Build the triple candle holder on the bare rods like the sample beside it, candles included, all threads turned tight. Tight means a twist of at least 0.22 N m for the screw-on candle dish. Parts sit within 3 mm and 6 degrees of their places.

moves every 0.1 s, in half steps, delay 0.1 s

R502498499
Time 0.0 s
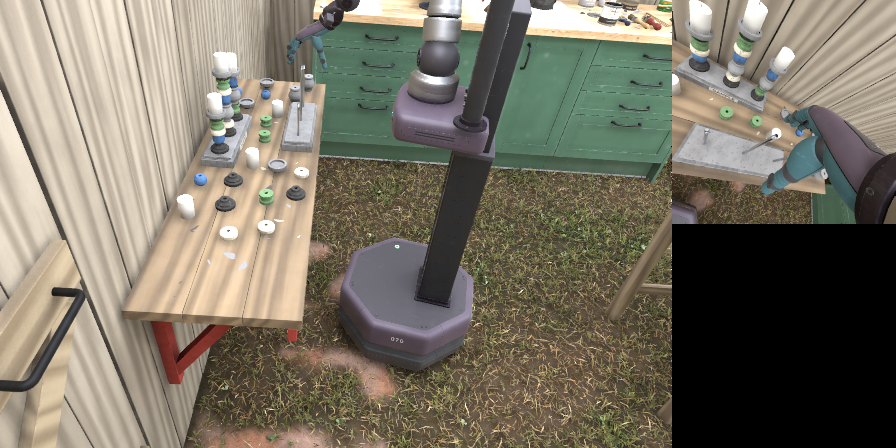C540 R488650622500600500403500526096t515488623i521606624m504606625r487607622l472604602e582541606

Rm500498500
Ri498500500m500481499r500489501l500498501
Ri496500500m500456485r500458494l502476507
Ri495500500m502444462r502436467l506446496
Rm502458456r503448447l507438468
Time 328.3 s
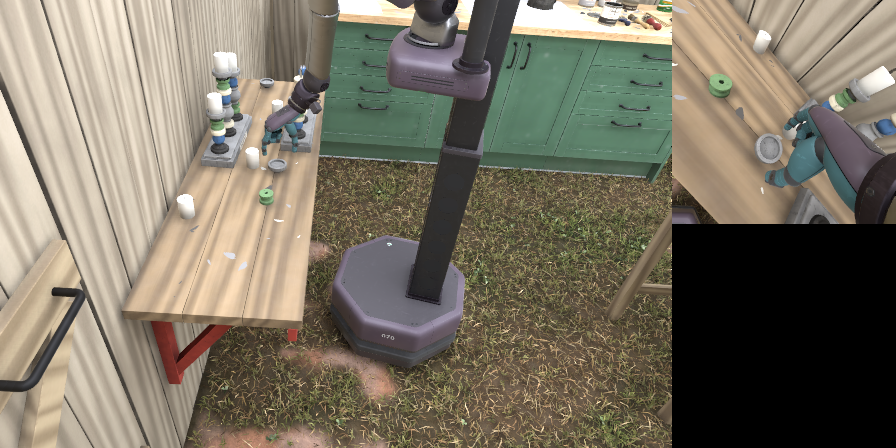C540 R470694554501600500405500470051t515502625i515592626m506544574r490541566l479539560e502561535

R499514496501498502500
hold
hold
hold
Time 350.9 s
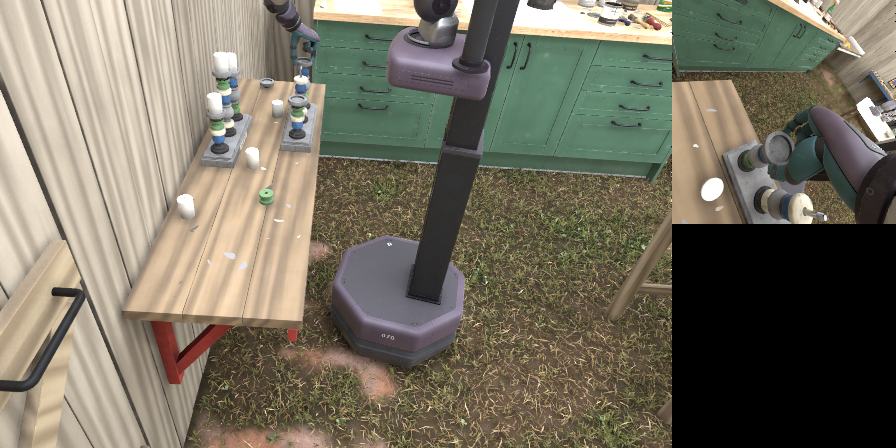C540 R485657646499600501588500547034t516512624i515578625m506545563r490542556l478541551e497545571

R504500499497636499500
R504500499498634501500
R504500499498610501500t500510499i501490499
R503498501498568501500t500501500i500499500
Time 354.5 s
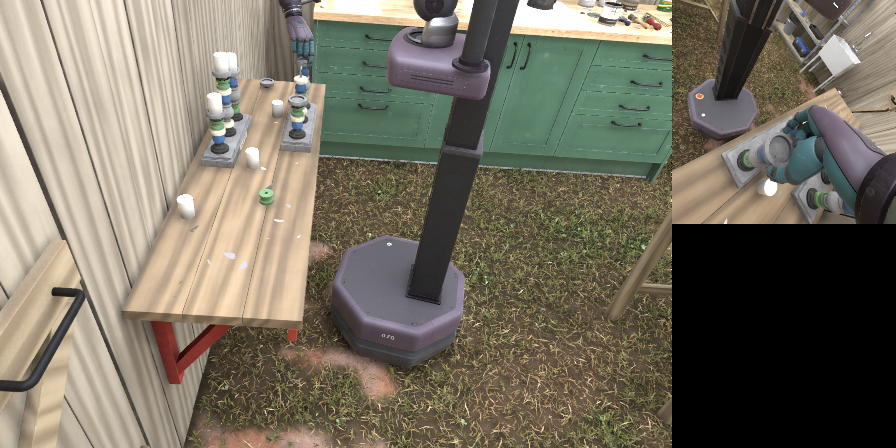C540 R485657645500600500549500413038t516509625i515582625m506543574r490540566l479539560e492559597

Rt499499500i500495500
R502500499i500495500
Rt500505500m500500499
Rt501512499i501489499m500500497r500500497l500500498
R503500501500518500500t501519498i502483497
R503500501500558500500t501517498m500500497r500500497l501500497
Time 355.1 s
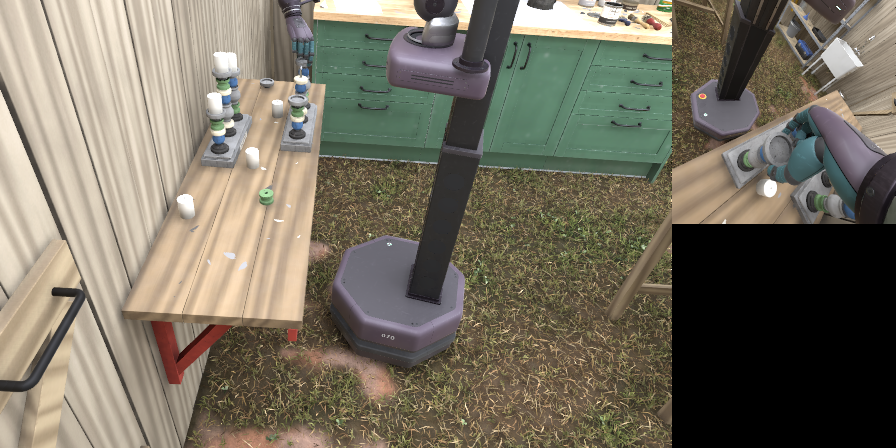C540 R485657645500600500550500413035t515511624i515578625m506543573r490540565l479539559e492559597

R503500501500598500500t501518498i502481497m500500497r500500497l501501497
R503500501500626500500i501482497m500500497r500500497
R501500502500636500500m500500497r500500497l500500498
R501502502500640500500t503518498m500500497r500500497l500500498
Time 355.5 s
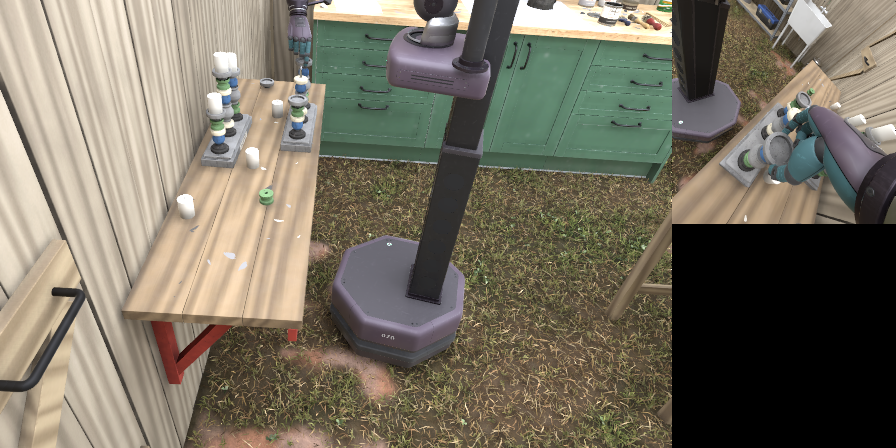C540 R485657645500600500496500400034t514512624i515578625m506543569r490540561l479540555e495555602

R501502502501640502500e518456491
R503500501501642502500m500500497r500501497l500501498
R503500501501642502500
R505502502500642500500
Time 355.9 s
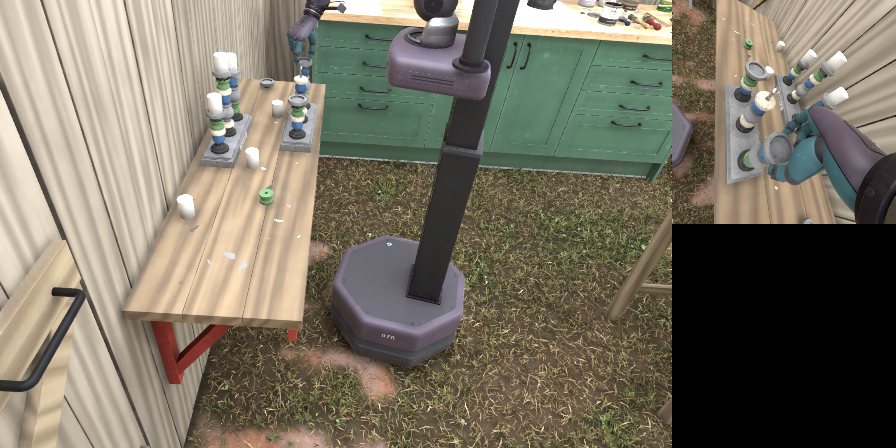C540 R484657645500600500431500428034t515512624i515578625m506543566r490540559l479540553e497549601

R505502502500640500500m500501498r500501499l500501498e510452432
R505502502502640499500
R506502500502640499500
R506502500502640499500t501518498m500501499r499501499e511470393
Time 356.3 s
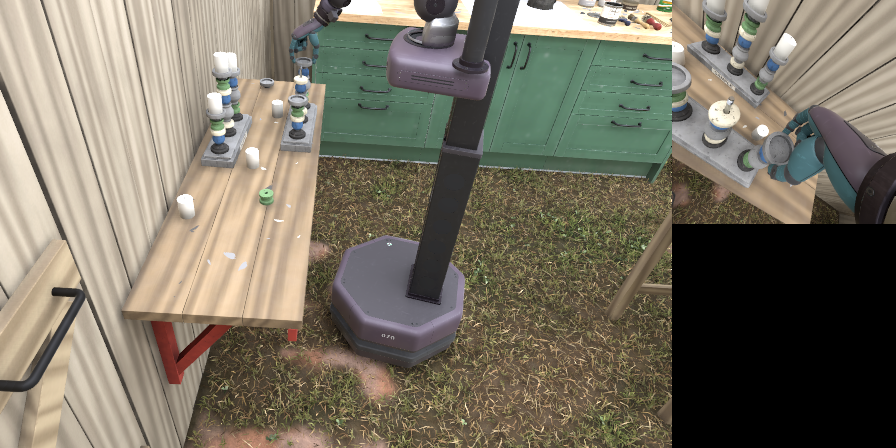C540 R484657646500600500401500513034t516512624i515578625m506544563r490542557l478542551e500538587

R506502500500640500500
R506502500500640500500
R506502500500640500500
R506502500501640497500
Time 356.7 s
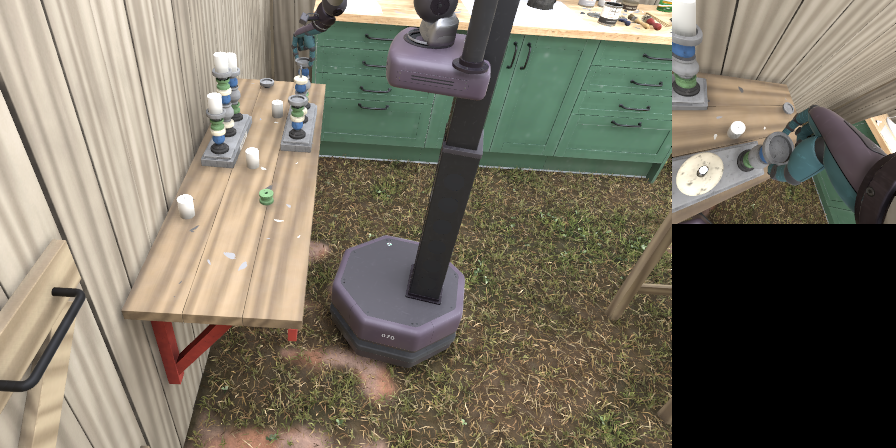C540 R484657646499600500435500576035t516512624i515578625m506545563r490542556l478542551e502535575

R506502498499640498500e496516455
R505502496499640498500
R505502496499640498500e474536504
R503502497499640498500
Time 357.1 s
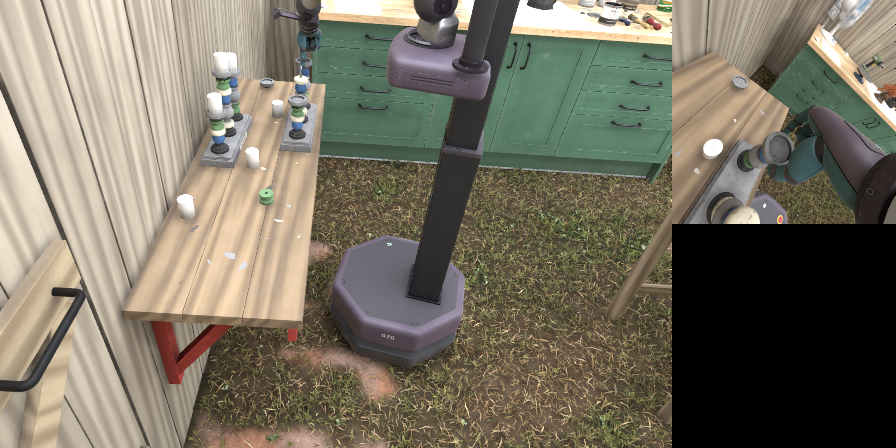C540 R485657646499600500513500599035t516512625i515577625m506545563r489542556l478542551e502536566

R503502497499640498500
R503502497497640499500
R501502497497640499500t499518498r500501500
R501502497497640499500
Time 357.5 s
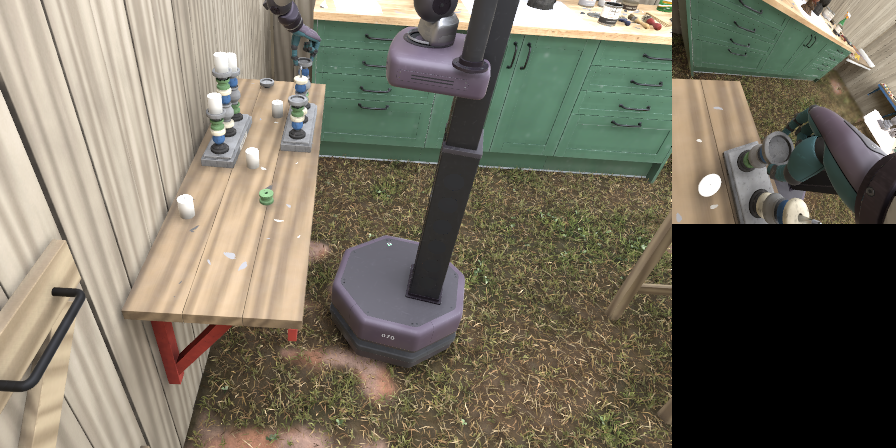C540 R485657646499600501582500557035t516512625i515577625m506545563r489542556l478542551e496545571

R502502499497638499500
R502502499498632501500
R502502499498610501500t500510499i501490499
R500500500498568501500t501501500i500499500
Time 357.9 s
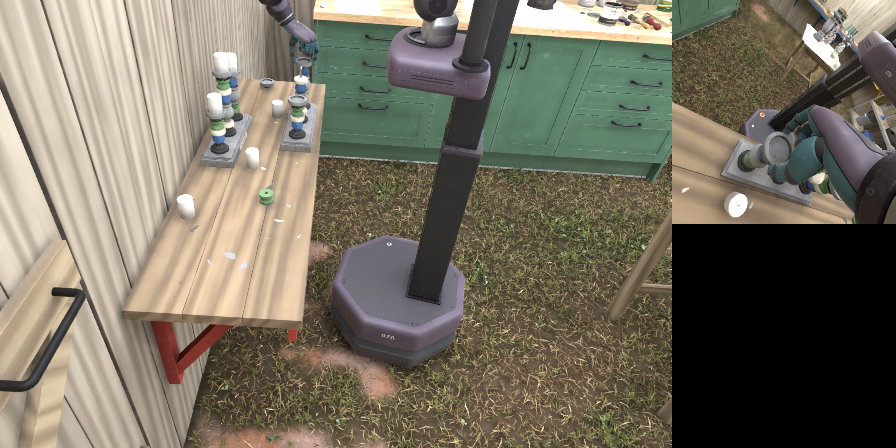C540 R485657645500600501595500469035t515511625i515577625m506545563r490543556l478542551e493554590

R500500500498512501500t501498500i500502500
R500500500498450501500t501497500i500504500
R502500499500402500500t501494500i500508500m500499502r500499502l500499501
R503498501500374500500t500495500i500509500m500498506r500498503l500499504
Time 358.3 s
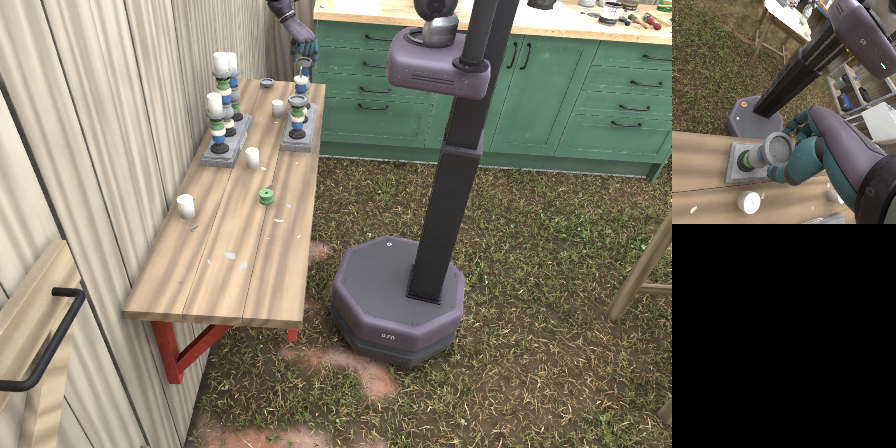C540 R485657645500600500594500467040t516508625i515580625m506545563r490543556l478542551e493553587

R501496502500364500500t500499500i500505500m500498507r501497504l500499503
R501496502500360500500m500499507r500499506l501499505e527448413
R501498502502358499500m500500506r500500504
R501498502502358499500r500500504l500500503
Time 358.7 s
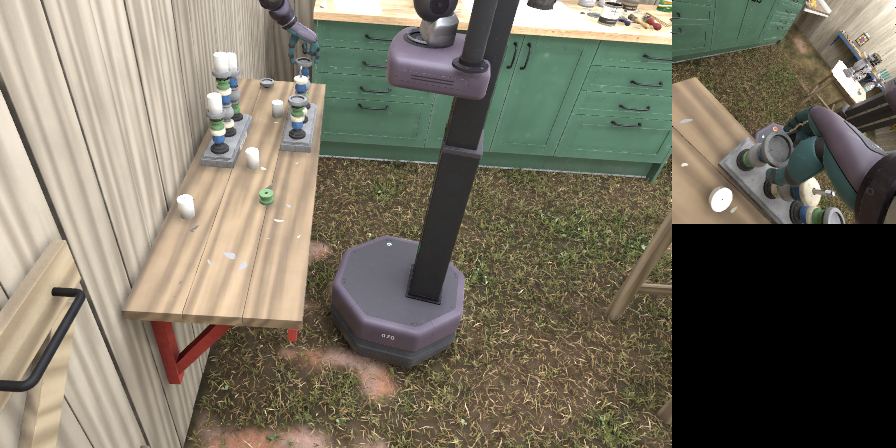C540 R485657645500600499594500534044t516506625i515587625m506543570r490540561l478540554e495548576

R501498502502358499500l500500502
R498498501500358500500r500500502
R499498503500358500500r500500502
R500498500501358502500m500500501l501500501
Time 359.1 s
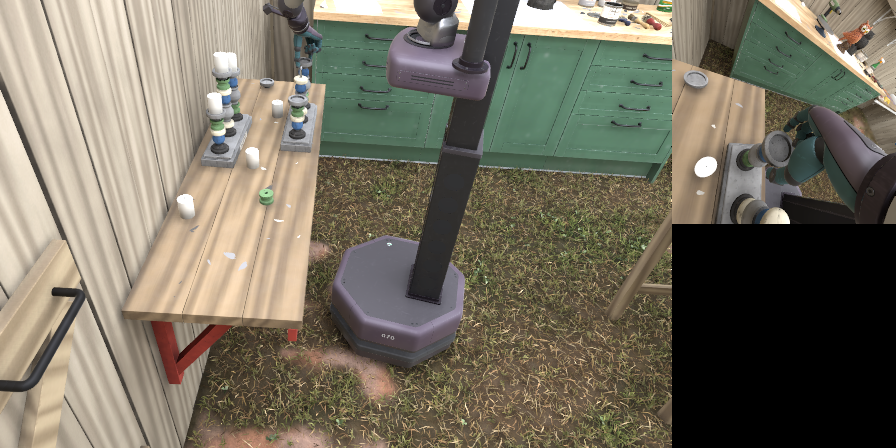C540 R485657646500600500538500593044t516506625i515587625m506543574r490540565l478540558e501539566

R502498499501358502500
R501498497501358502500e495496549
R501498497501358502500l500499501
R501500497498358501500e483516590
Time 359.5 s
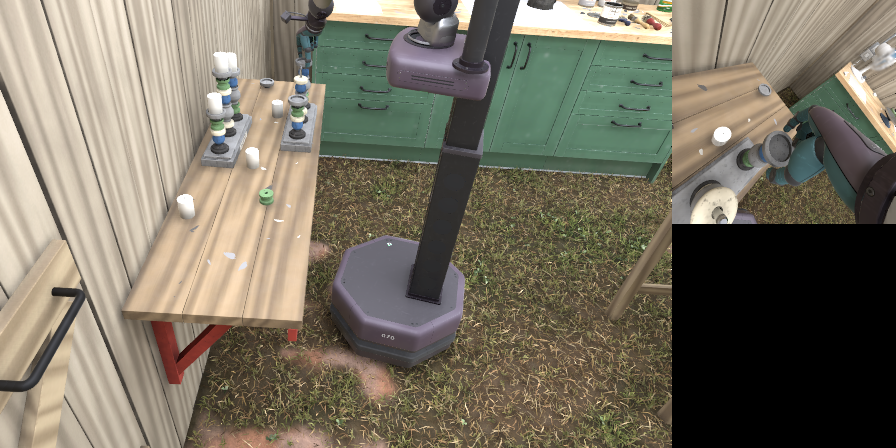C540 R485657646501600500456500590044t516506625i515587625m506543574r490540566l479540559e503535570

R504500499498360501500
R504500499498360501500
R506498498498360501500e489536600
R506498500498358501500
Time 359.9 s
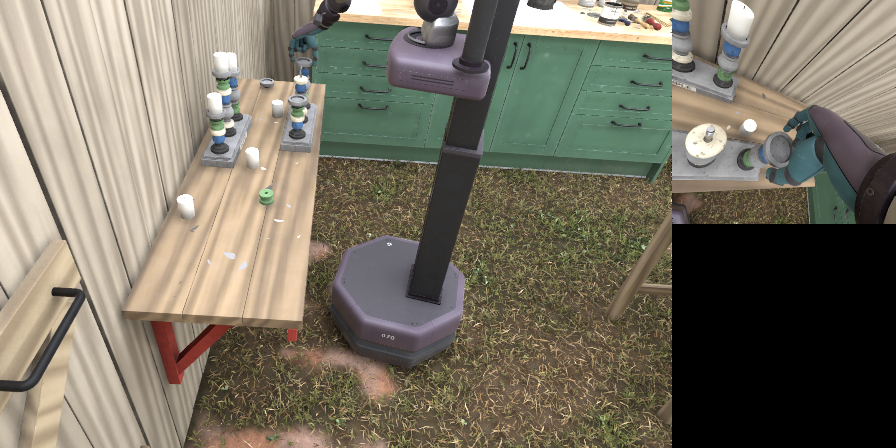C540 R484657645501600501402501518044t516506625i515587625m506543574r490540566l479539560e500539590

R506498500498358501500
R507498502498358501500e485556561
R507498502498358501500
R507498502497360499500
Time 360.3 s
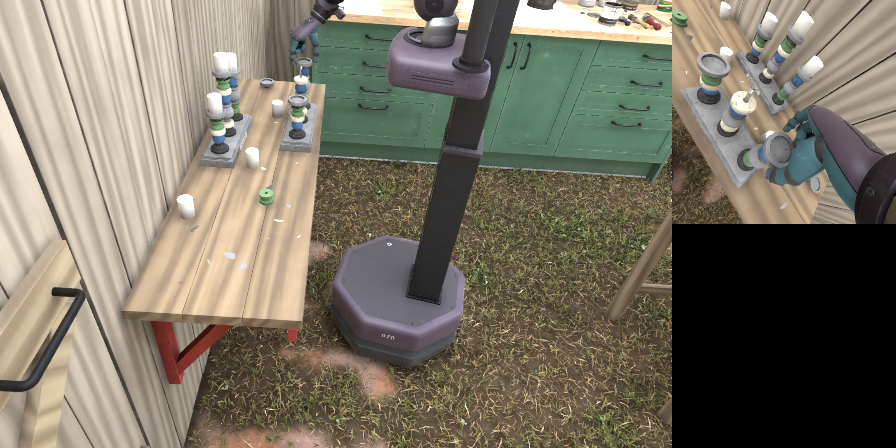C540 R484657645500600501415501448044t516506625i515587625m506543574r490540566l479539560e499545599

R504500500497360499500
R504500500499360498500
R503500501499362498500
R502498499500366500500
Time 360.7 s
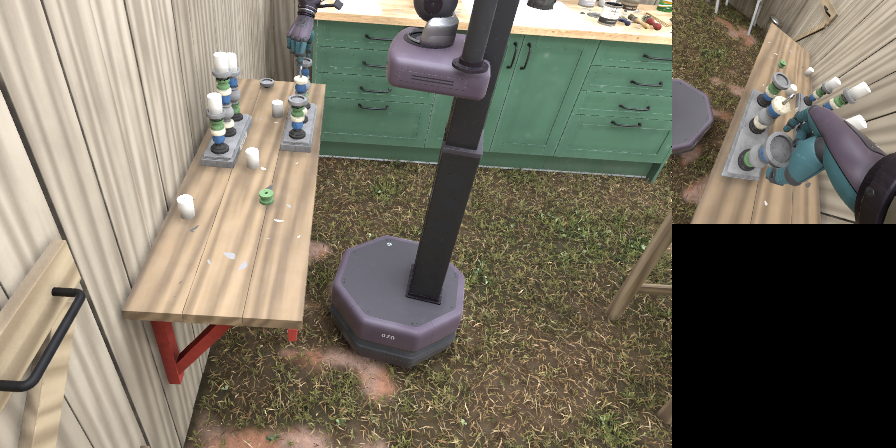C540 R485657645500600500493500400044t516506625i515587625m506543574r490540566l479539560e495556602

R503498501499390498500t500504500i500495500
R502500499500432500500
Ri500495500
Rt500504500i500495500
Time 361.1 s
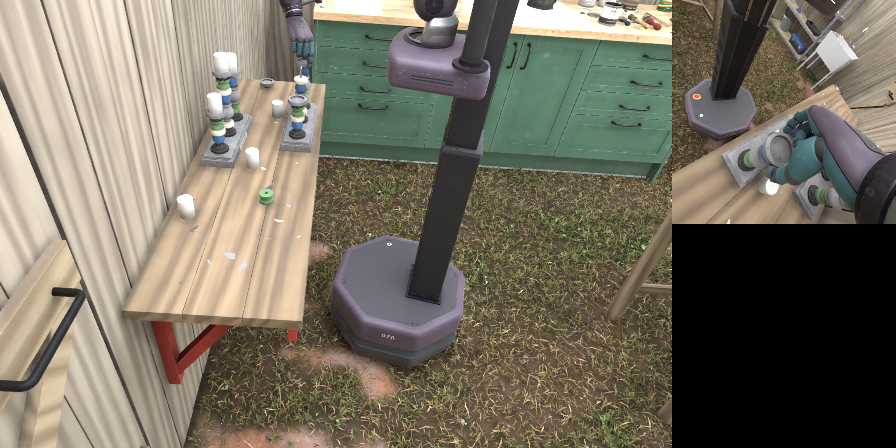C540 R485657645500600500548500412039t516509625i515583625m506543574r490540566l479539560e492559598

Rt499499500i500495500
Ri500495500
Rt500503500i500497500
Rt501510499i501491499m500500498r500500498l500500498
R501498502500514500500t501517499i501485498m500500497r500500497l501500497
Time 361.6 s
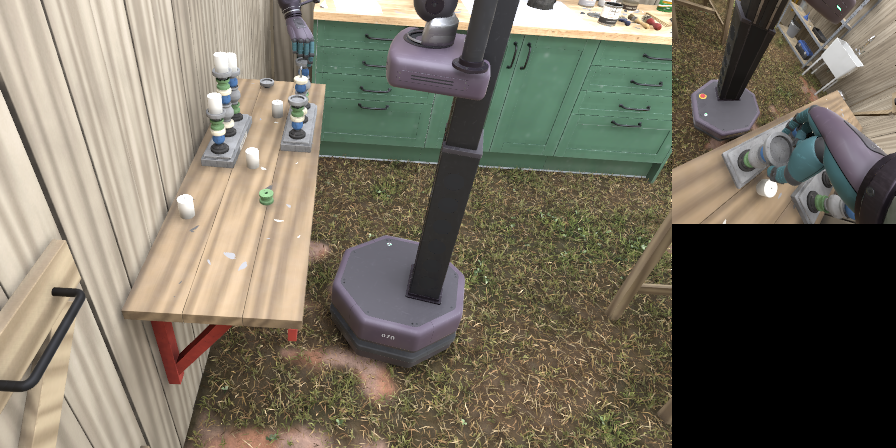C540 R485657645500600500550500414037t515509625i515579625m506543574r490540566l479539560e492559597

R501498502500542500500t501517498i502483497m500500497
R503498501500576500500t501518498i502481497m500500497r500500497l501501497
R502500499500608500500m500500497r500500497
R503500501500628500500m500500497l500500498
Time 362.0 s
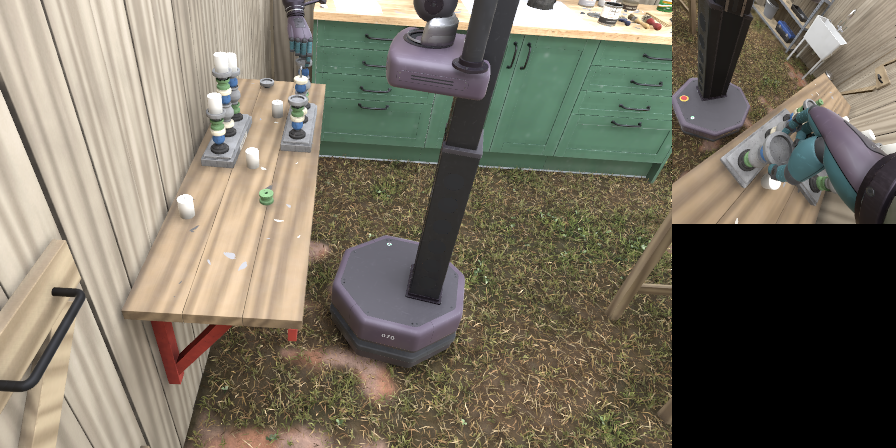C540 R485657645500600500524500403034t515512624i516578625m506543571r490540563l479539556e493558600

R503500501500636500500m500500497r500500497l500500498
R503500501501640502500
R503500501501640502500m500500497r500500497l500501498
R503500501501640502500e514452469
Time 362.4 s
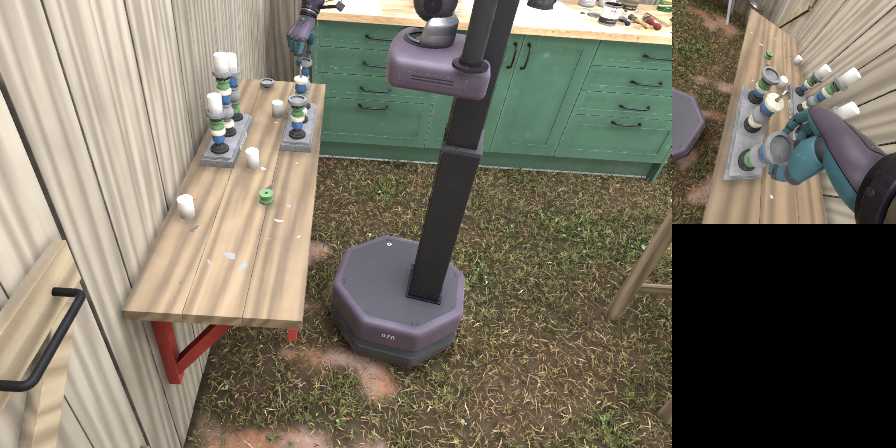C540 R484657645500600500439500421033t514512624i516578625m506543567r490540559l479540553e498549602

R503500501500640500500t503517498m500500497r500501498l500501498
R503500501500640500500
R504500500500640500500
R504500500502640499500m500501499r499501499l500501499e511458412
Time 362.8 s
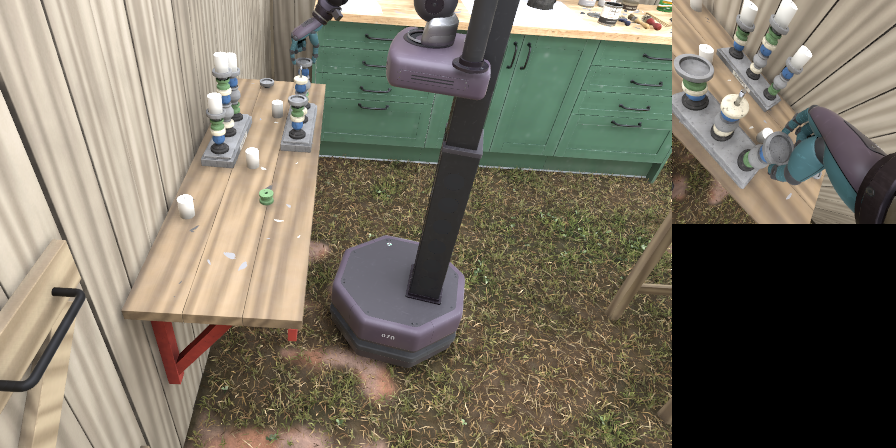C540 R484657645500600499402500482034t515512624i516578626m506543564r491541557l478541552e499543597

R506500500502640499500
R506500500502640499500e508476388
R506500500502640499500m500501499r500502499
R506500500502640499500
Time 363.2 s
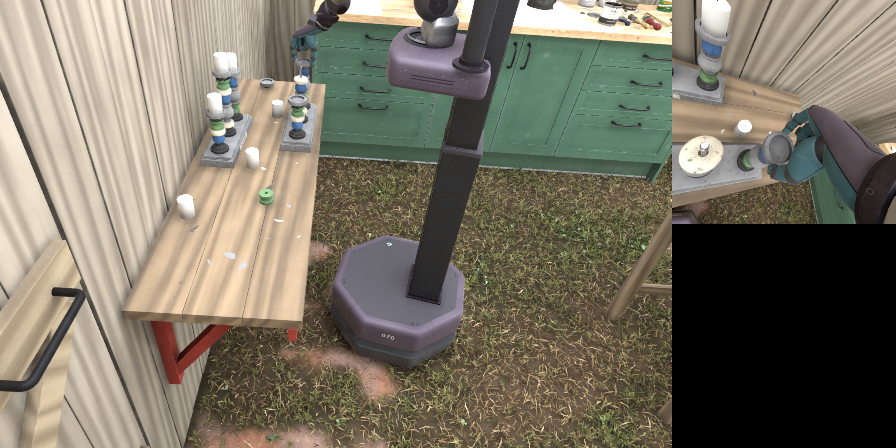C540 R484657646499600500428500569034t516512624i516578626m506545563r490542556l478542551e502535577

R506500498500640500500
R504500499500640500500
R504500499499640498500e492522467
R504500499499638498500
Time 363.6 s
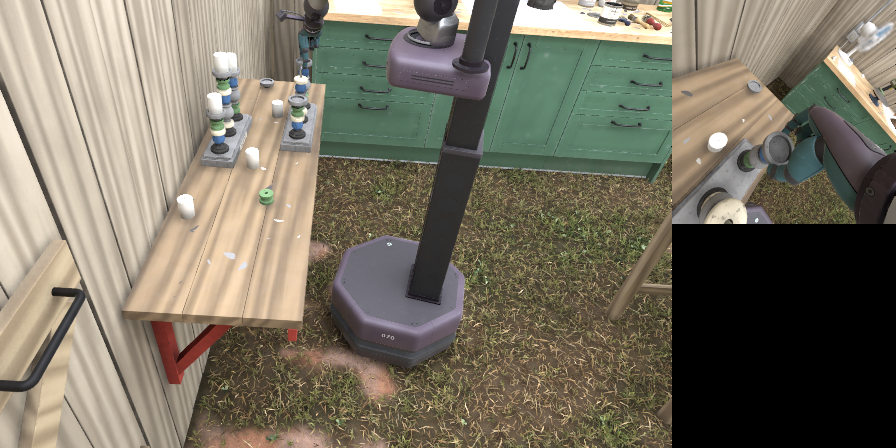C540 R485657646499600500492500600034t516512625i516577626m506545563r490543556l478542551e503535567

R506500498499638498500
R506500498499640498500
R503500497497640499500e462554557
R503500497497632499500
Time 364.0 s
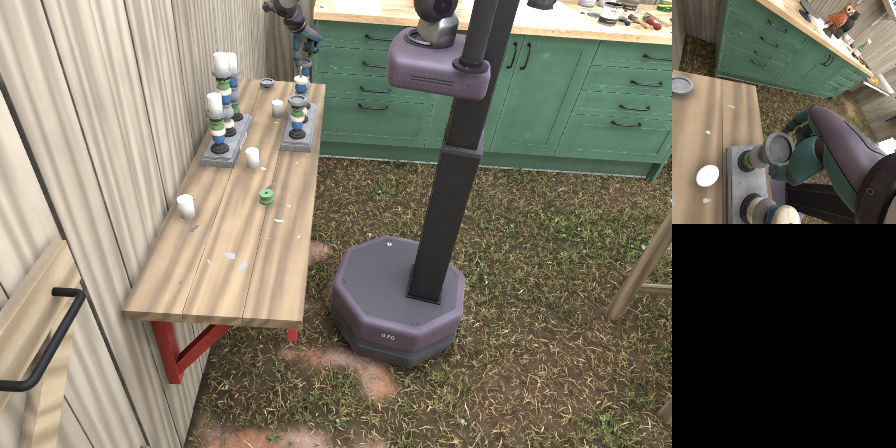C540 R485657646499600501576500565034t513512624i517578626m506545563r490543556l478542551e497545569

R503500497497616499500t505518498i500482497
R503500497497590499500
R504500499498554501500t508517498
hold
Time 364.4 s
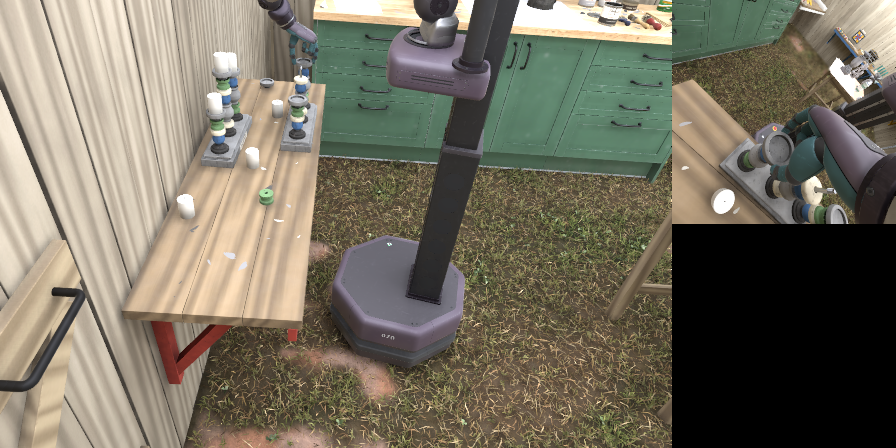C540 R485657645500600501599499514034t511513624i517578626m506545563r490543556l478542551e493551579

Rt510517498i499481496
hold
hold
Rt506510500i500490499
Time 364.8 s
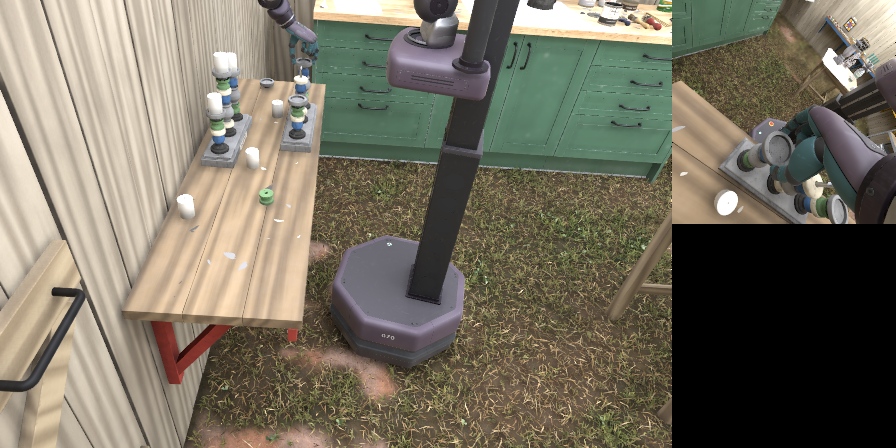C540 R485657645500600500599500512035t512512624i516578626m506545563r490543556l478542551e493551579

Rt500501500i501499500
Rt500498500i501502500
Rt500496500i501504500
Rt501492500i500509500m500499502r500499502l500499501
Rt502492500i499511500m500499506r500497503l500498504
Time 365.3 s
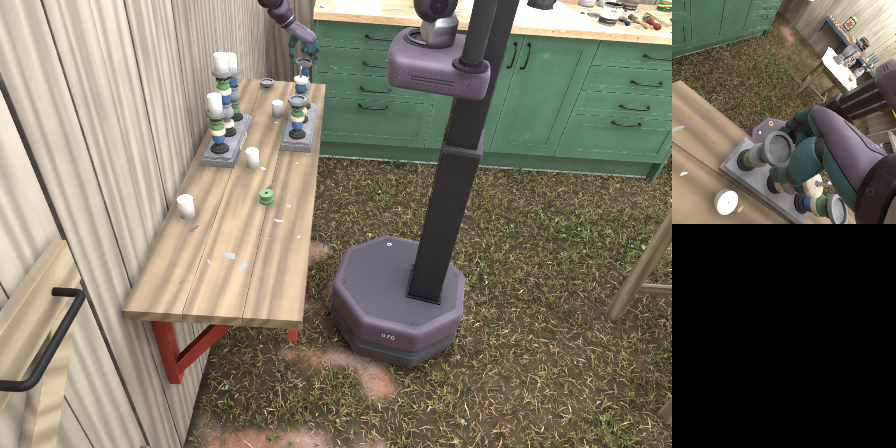C540 R485657645500600500599500511040t512509624i517582626m506545563r490543556l478542551e493551580

Rt502496500i498507500m500498507r500496505l500499503
Rt502499500m500499507r500499506l501499505
R503498501500484500500m500500506r500500505
R503498501500454500500i500499500r500500503l500500503
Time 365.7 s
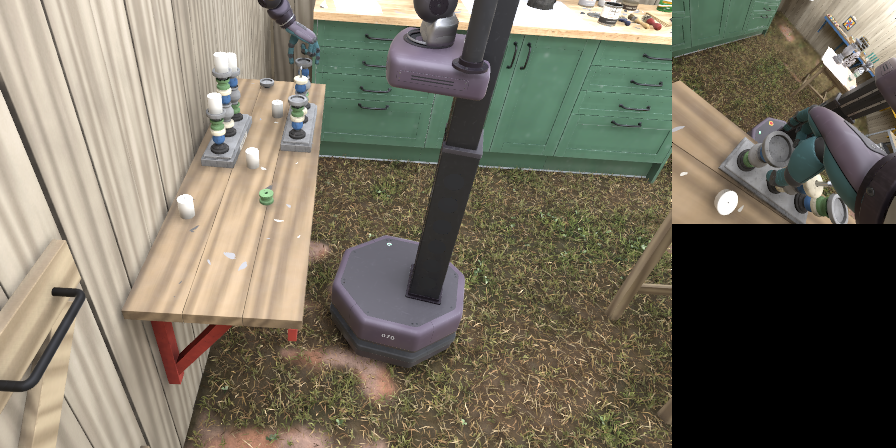C540 R485657645500600500599500513048t514503624i515590626m506543571r490540563l479540556e493551579

R502498499500418500500r500500502l500500502
R502496499500388500500m500500501r500500502l500500502
R502496499500370500500
R503494501500362500500
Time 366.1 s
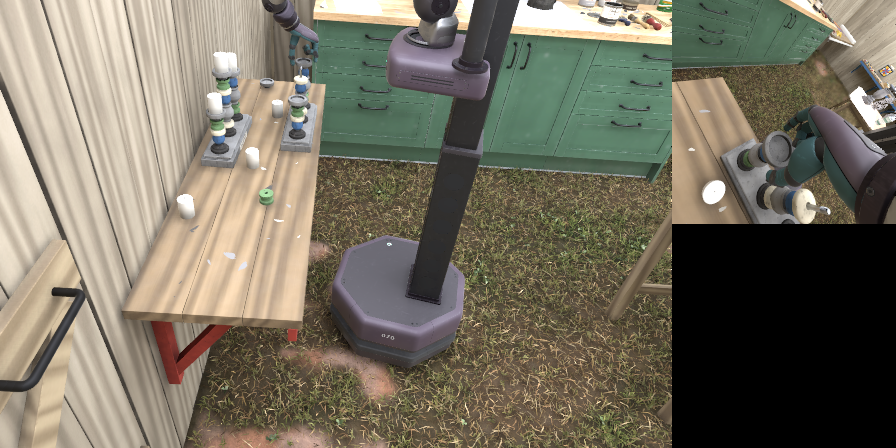C540 R485657646500600500576500565048t514503624i515590626m506543574r490540565l478540559e497544570

R502496499502366499500r500500501
R502496499502378499500l501499501
R500490494501404502500
R494476490501440502500
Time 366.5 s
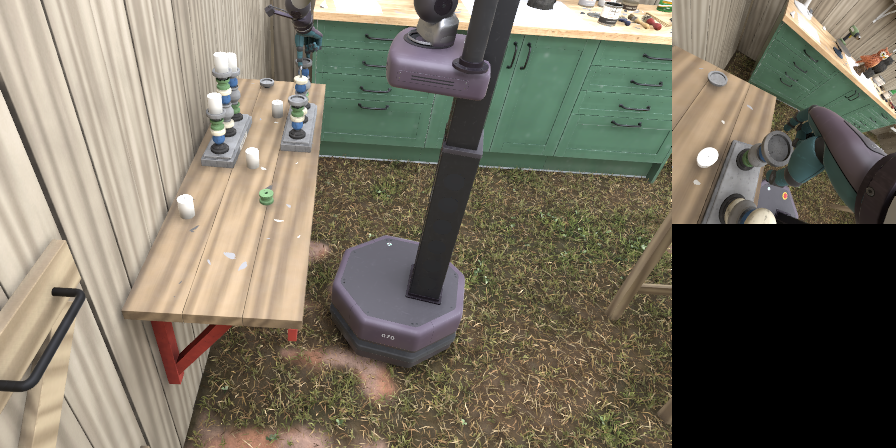C540 R485656645501600500520500598048t514503624i515590626m506543574r490540566l479539559e502538565

R479464474501468504500t501505500i500497500
R460458451500480504500
R447464424500478506500i500497500
R445478401499474509500t500504500i500496500
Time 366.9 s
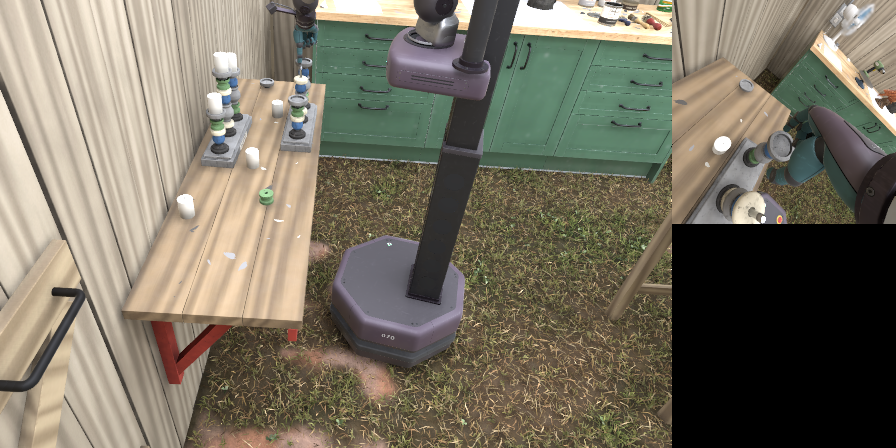C540 R479650638498600500496500600043t515508624i515587626m506543574r490540566l479539560e509531559

R452498386498470511500
R466514376499470513500t499500500i500501500
R478526374497470514500t500505500i500496500r500500499l500500499
R490534373496470512500t500501500i500498500r500500499l500501500
